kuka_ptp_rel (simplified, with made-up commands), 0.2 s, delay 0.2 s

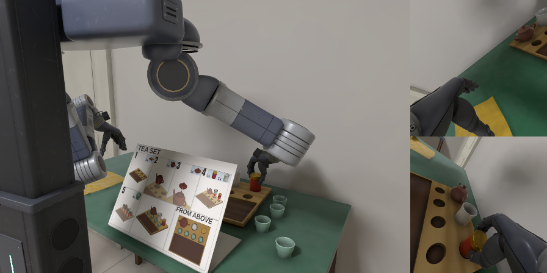R joints 61 60 -91 58 112 -47 -72, 576 -297 70, 14 15 -98, 66 72 21, 39, tips 16 19 124, 24 72 125, 7 73 124, -10 43 56, -22 41 51. L joints -34 20 69 117 9 -98 -45, 422 289 156, 0 0 -100, -98 17 0, 96, tips 15 12 123, 21 -106 124, 4 -106 125, -13 -107 122, -28 -104 102. Torso joints 632. Base. Camera -430 -507 470, 90 39 -22, 40 -92 0

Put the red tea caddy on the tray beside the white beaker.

R: PTP_REL {A1 -0.22, A2 -0.21, A3 0.19, A4 -0.47, A5 0.06, A6 -0.05, A7 -0.40}
R: GRIP(24.1)
L: PTP_REL {A1 -0.04, A2 -0.05, A3 0.04, A4 0.07, A5 0.05, A6 -0.02, A7 0.02}
